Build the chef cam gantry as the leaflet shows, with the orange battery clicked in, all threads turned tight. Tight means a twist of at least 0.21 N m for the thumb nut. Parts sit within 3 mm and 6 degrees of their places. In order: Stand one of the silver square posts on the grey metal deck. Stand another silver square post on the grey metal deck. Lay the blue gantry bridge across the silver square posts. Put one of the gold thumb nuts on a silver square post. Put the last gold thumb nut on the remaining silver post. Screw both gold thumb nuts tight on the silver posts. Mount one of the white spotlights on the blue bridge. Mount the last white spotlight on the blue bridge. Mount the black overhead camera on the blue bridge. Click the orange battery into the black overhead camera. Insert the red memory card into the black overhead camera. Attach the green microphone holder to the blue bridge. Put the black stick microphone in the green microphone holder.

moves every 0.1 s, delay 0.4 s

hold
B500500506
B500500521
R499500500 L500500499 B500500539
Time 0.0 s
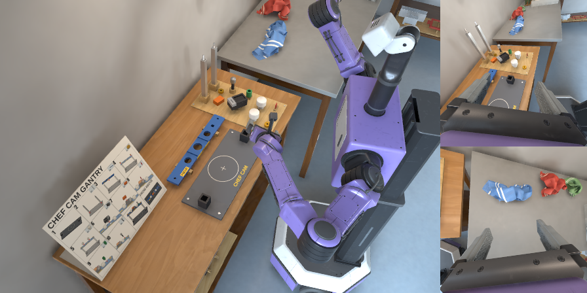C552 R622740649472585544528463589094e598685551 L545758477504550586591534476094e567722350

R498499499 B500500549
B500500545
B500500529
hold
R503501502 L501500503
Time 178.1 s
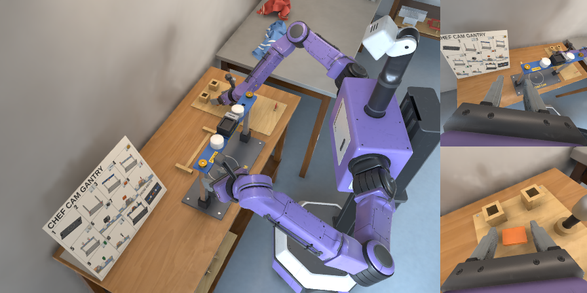C552 R504822584446564554571500571069e589729581 L499719396454564561580500560042e595721335

R500499500500500500460
R500499500500500500490
R500497500500500500490
R500488499500500500490
R499474498
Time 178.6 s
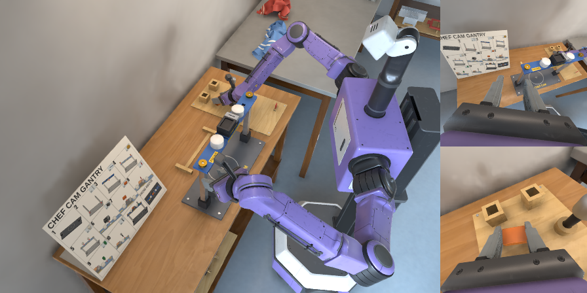C552 R504822584446564554570500571047e588729581 L499719396454564561580500560042e595721335

R495458492500499500500
R491445485500498500500
R486438476500497500500
R484436468500496500500
R482437462500495500500e498467487
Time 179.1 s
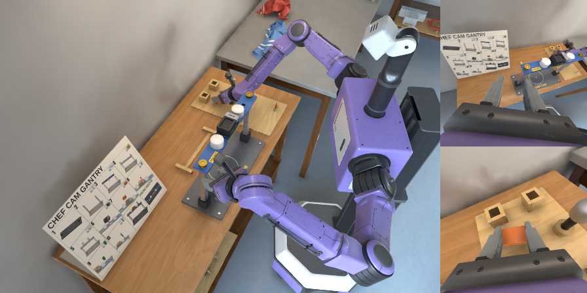C552 R503818583445564554570500571047e589728581 L499719396454564561580500560042e595721335

R482439459500495500500e495468484
R483441455500495500500e494469482
R485443452500495500500
R487445449500496500500
R489446447500496500500
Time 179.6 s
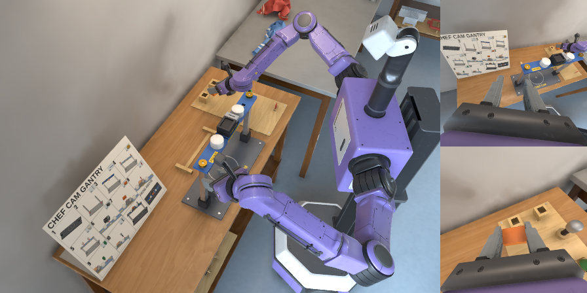C552 R498795573443564551567500574047e592717581 L499719396454564561580500560042e595721335

R491449444500495500500
R494451443500495500500
R496453441500495500500
R499455439500495500500
R502457437500495500500
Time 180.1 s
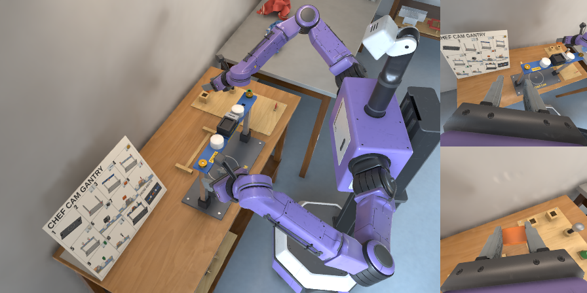C552 R493774555440564548563500578047e589706573 L499719396454564561580500560042e595721335

R506460435500495500500
R509463434500496500500
R513466433500495500500
R517469433500495500500
R520472432500495500500
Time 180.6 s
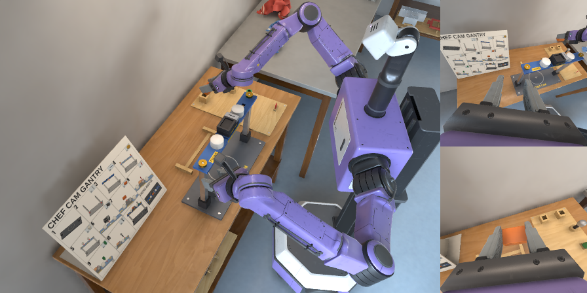C552 R491757532437564544557500582047e586697563 L499719396454564561580500560042e595721335

R524476433500495500500
R528479433500496500500
R532484434500496500500
R534488437500496500500
R534492443500496500500
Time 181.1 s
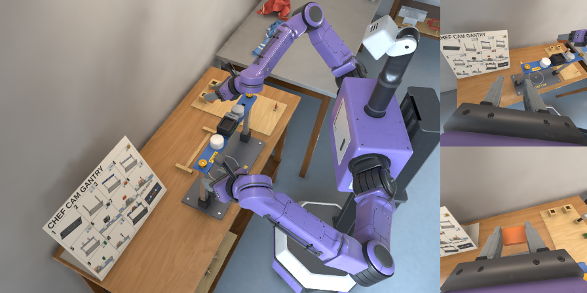C552 R497744507435564540552500585047e584690550 L499719396454564561580500560042e595721335

R532495452
R526499464
R520500474
R512501484
R507500492
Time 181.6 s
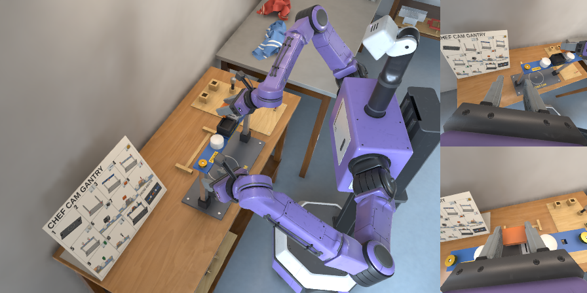C552 R509739483433564537548500588047e585684536 L499719395454564561580500560042e595721335

hold
hold
R500500500500499500500
hold
hold
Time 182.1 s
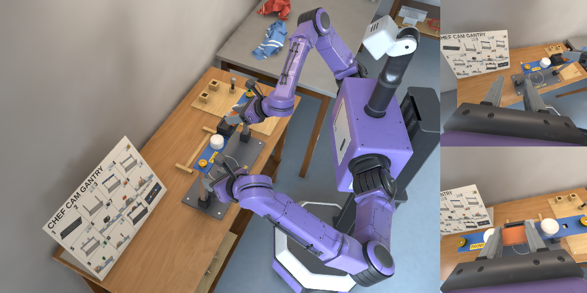C552 R515739474432564536547500588047e585683529 L499719396454564561580500560042e595721335

hold
R492504505
R485509508
R481513510
R483514509
R488514506500499500500
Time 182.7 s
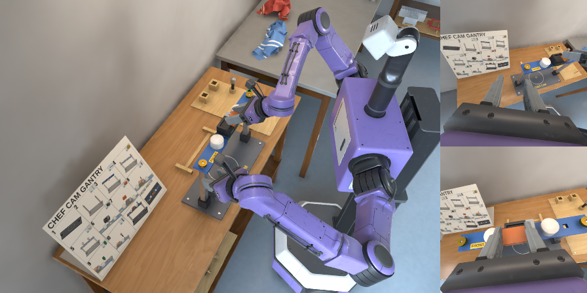C552 R515739474432564536546500589047e585683529 L499719396454564561580500560042e595721335

R494513503
R498514501
R500515500
R500516500
R500517500
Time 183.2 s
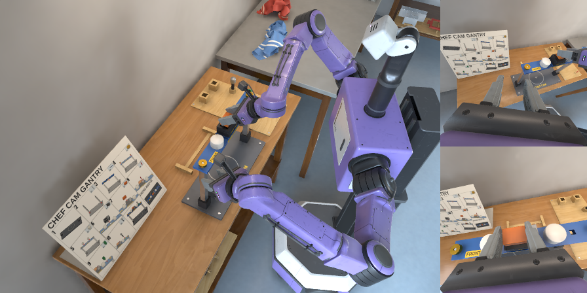C552 R509743477432564535546500589047e582685530 L499719396454564561580500560042e595721335

R500518500
R500516500
R499512500
R499505500
R499500500
